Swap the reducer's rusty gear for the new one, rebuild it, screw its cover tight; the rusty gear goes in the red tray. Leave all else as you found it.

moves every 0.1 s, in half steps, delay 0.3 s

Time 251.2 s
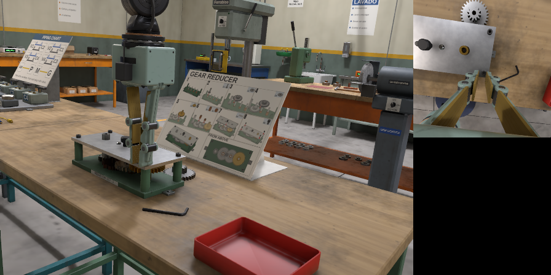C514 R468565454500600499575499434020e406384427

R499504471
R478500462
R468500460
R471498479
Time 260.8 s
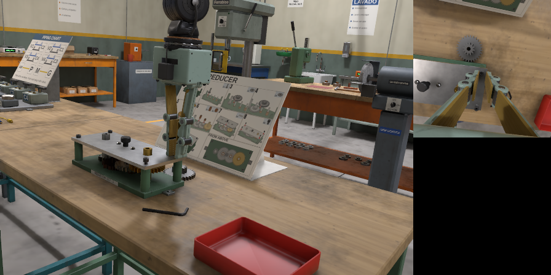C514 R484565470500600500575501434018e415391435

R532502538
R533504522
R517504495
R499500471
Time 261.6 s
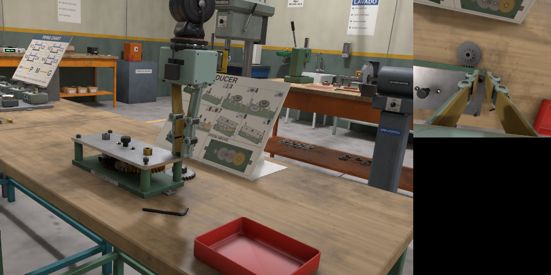C514 R487565473499600501575501434019e417393437

R501500529
R522500540
R532500538
R531500521
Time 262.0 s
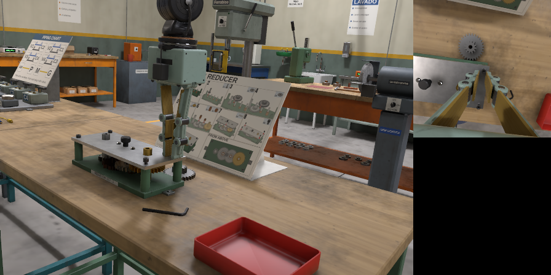C514 R484565472500600500575500434019e415392436

R517502495
R501502472
R478498462
R468498462
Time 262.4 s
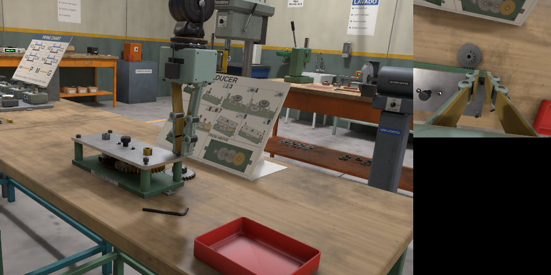C514 R490565476499600499575500434018e418395439

R471500479
R481500503
R502500527
R520500540
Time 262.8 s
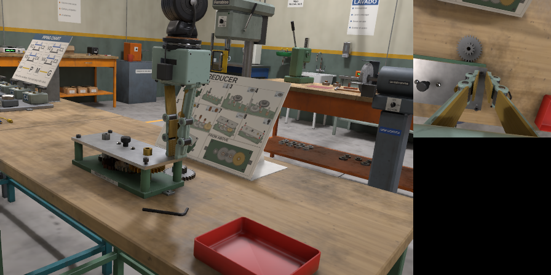C514 R484565470500600501575501434018e415391435

R532500538
R531500521
R517502495
R501502472
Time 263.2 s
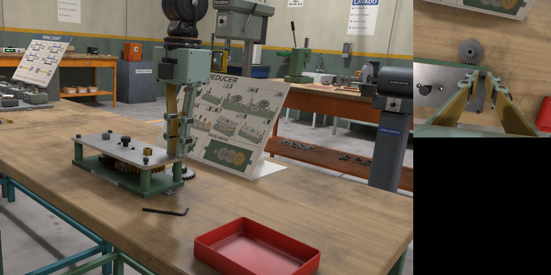C514 R488565476500600499575499434018e417394439

R478498462
R468500462
R469500479
R481500503
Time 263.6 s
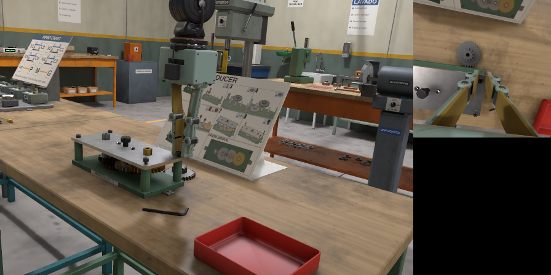C514 R487565473499600500575501434019e417393437

R502498527
R522500540
R532502538
R531502521
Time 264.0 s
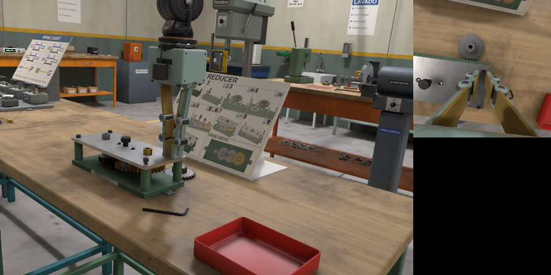C514 R484565472501600500575500434019e415391436

R517502495
R499500471
R478498462
R468498460
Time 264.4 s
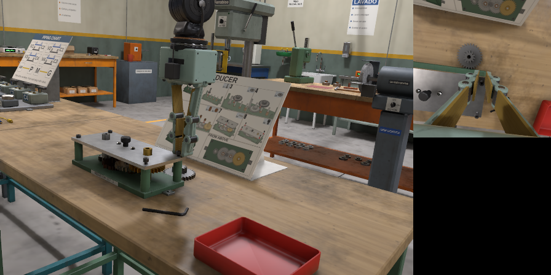C514 R490565476499600499575500434018e418395439

R471500479
R481500505
R501500529
R520500538
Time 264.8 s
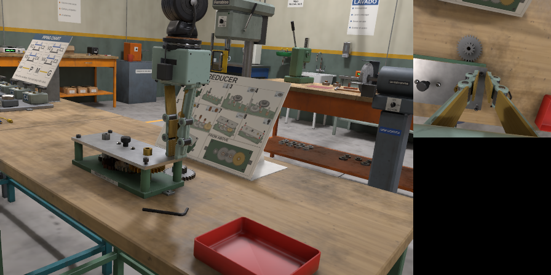C514 R484565470500600501575501434018e415391435

R531500534
R529500519
R517502495
R501502472
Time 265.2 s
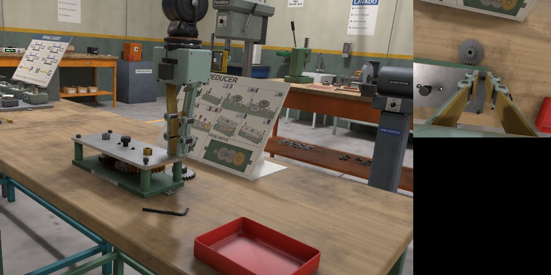C514 R488565476500600500575500434018e417394439

R478498462
R470498463
R471498481
R481498505
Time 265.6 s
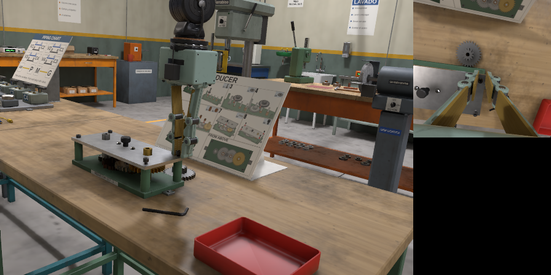C514 R487565473499600500575501434019e417393437

R501500529
R522500540
R531502535
R529502519
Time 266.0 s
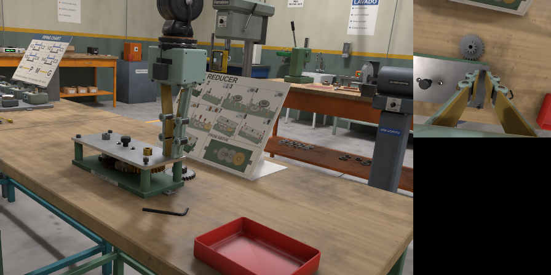C514 R484565472501600500575500434019e415391436

R515502492
R501500472
R480498462
R469500465
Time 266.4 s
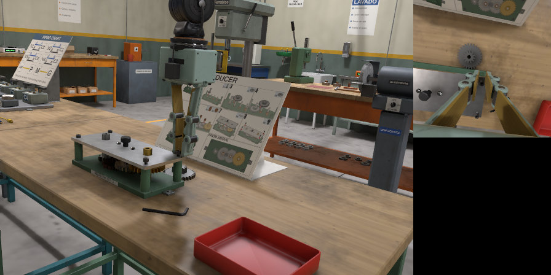C514 R489565476499600499575500434018e418395439

R471500481
R481498505
R501500529
R520500538
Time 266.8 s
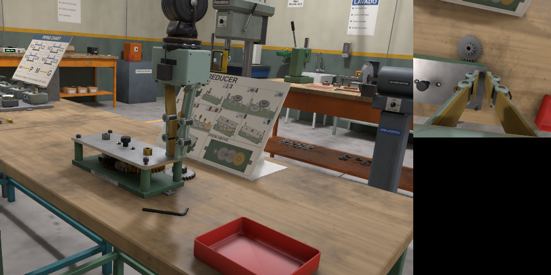C514 R484565470500600501575501434018e415391435

R527502531
R522500514
R503500492
R487500480
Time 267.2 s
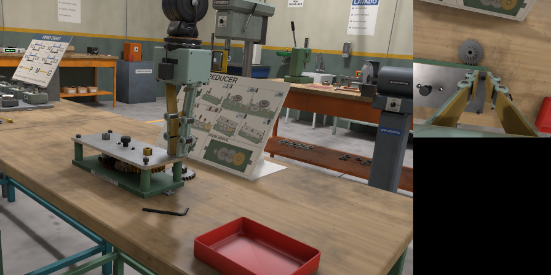C514 R487565476500600499575500434018e417394439

R487500484
hold
hold
hold
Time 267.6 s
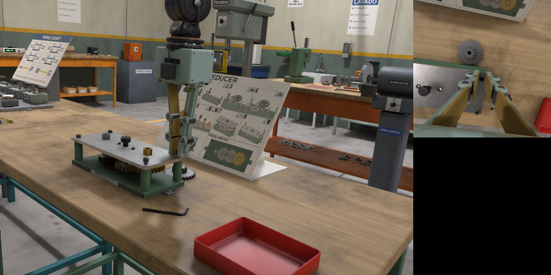C514 R486565474500600500575500434018e416393437

R502482500
R500468500
R493464503
R488476510
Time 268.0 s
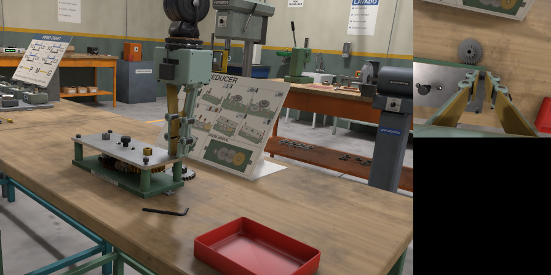C514 R487564474500600500575500434018e416392437

R474488522
R460498536
R441502553
R431500564
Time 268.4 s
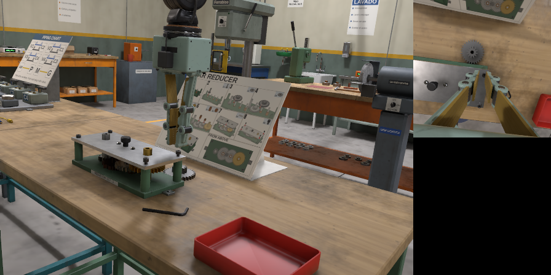C514 R484558476500600500575500434018e411389436

R424500568
R422502568
R422502568
R422500568
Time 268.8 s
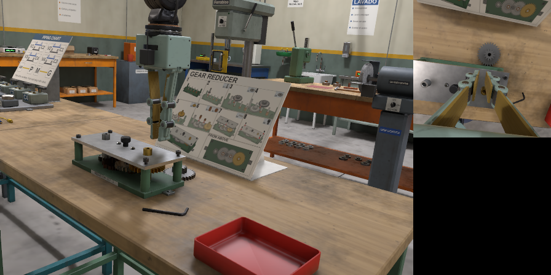C514 R469558489501600499575499434018e403387443

R421500570
R421502570
R422502568
R426502565
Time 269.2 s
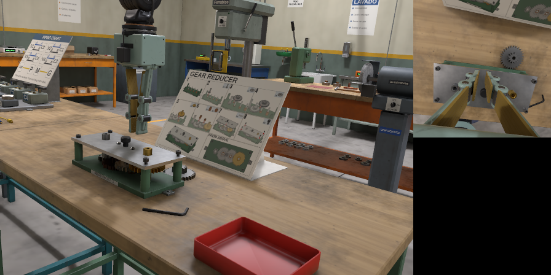C514 R452559504501600499575498434018e394386451

R436502554
R450502542
R469504527
R483508515
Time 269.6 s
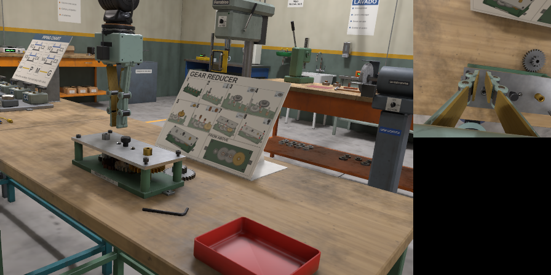C514 R436559518502600499575498434018e386386458

R495518505
R500526500
R502524500
R500516500
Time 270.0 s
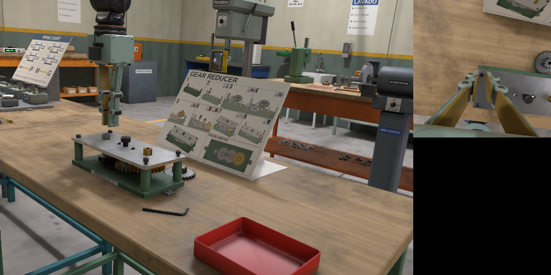C514 R431561522500600499575499434018e385387461

R500508500
R500502500
hold
hold
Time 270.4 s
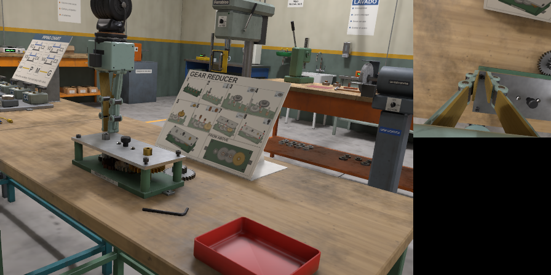C514 R432565522500600500575500434018e387389463

hold
hold
R500500502
hold
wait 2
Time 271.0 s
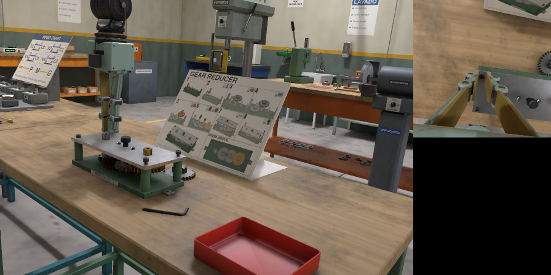C514 R432565522500600500575500434018e386388463

R510500512
R519500519
R515502505
R501500480
R483498467
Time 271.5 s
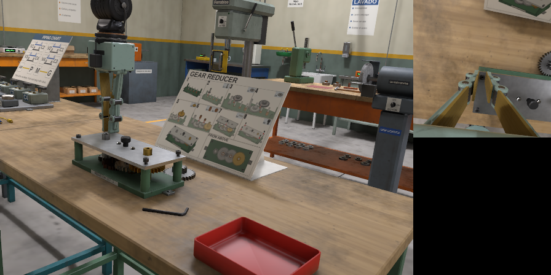C514 R433565524500600500575500434018e388390464

R468502462
R465502476
R479502503
R501500529
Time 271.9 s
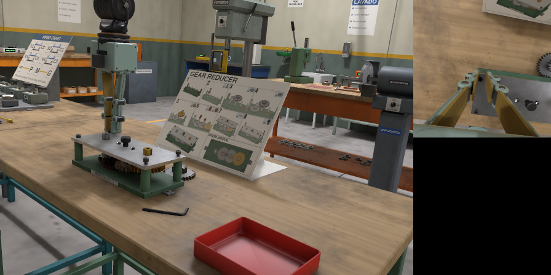C514 R432565521500600501575501434019e386387461

R520500538498500500500
R532502538
R533502524
R519502497
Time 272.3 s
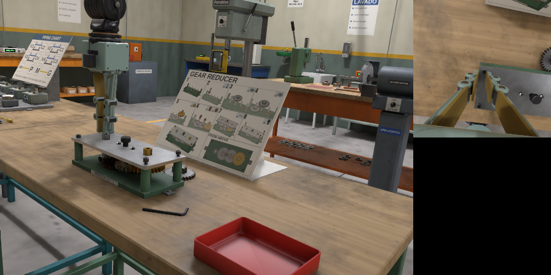C514 R430565521500600500575500434019e386388463

R499500471
R478498462
R466500462
R469500479
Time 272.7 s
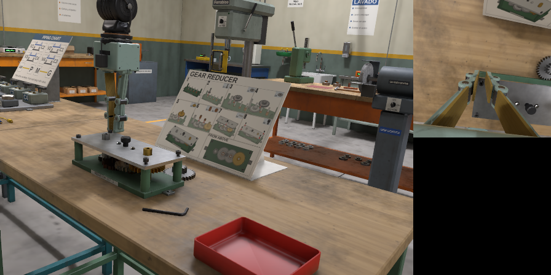C514 R435565524500600500575500434019e388389464

R477502502
R501502529
R520500538
R532502538
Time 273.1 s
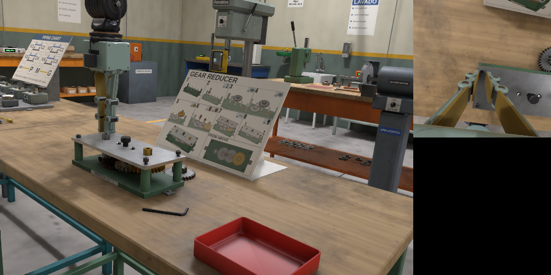C514 R429565519501600501575500434018e384387461

R532502526
R519504497
R500502474
R478500462
